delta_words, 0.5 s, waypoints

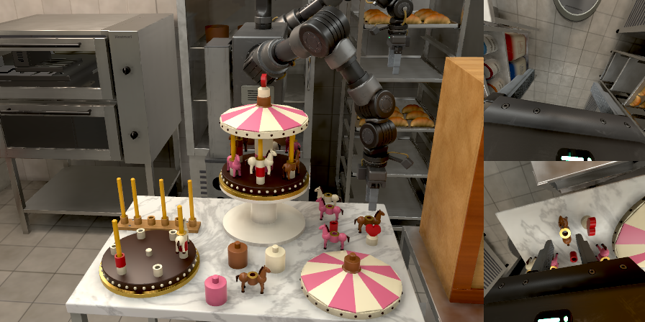R 356 657 1190, 0 100 0, -10 0 -100, 44. L 545 392 1721, 0 100 0, 13 0 99, 110. Base. Camera 755, -1 40 92, 100 2 0

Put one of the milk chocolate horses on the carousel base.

R left 2 down 56 near 1 tipaway 0 L right 0 B500500500
